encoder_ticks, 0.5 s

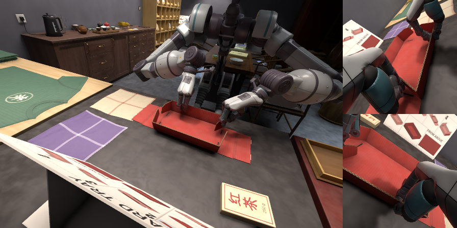R joints 69 35 -50 130 24 -103 61, 617 -73 861, -1 0 -100, 100 -3 -1, 0, tips 21 44 152, 29 62 153, 6 62 154. L joints 80 57 -57 119 68 -53 3, 665 133 871, 8 -10 -99, -61 78 -13, 0, tips 30 -54 100, 26 -60 154, 8 -54 93. Torso joints 396. Base. Camera 1273 85 1271, -78 -27 -56, -38 92 10
2836,2445,1485,3529,2320,870,2744,0,21,44,152,29,62,153,6,62,154,2959,2698,1398,3403,2827,1442,2086,0,30,-54,100,26,-60,154,8,-54,93,396,0,0,2048

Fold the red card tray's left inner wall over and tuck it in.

2834,2445,1483,3527,2319,872,2744,0,22,62,146,29,52,149,6,54,149,2944,2769,1436,3372,3006,1488,1890,0,30,-55,100,26,-61,154,8,-54,93,396,0,0,2048
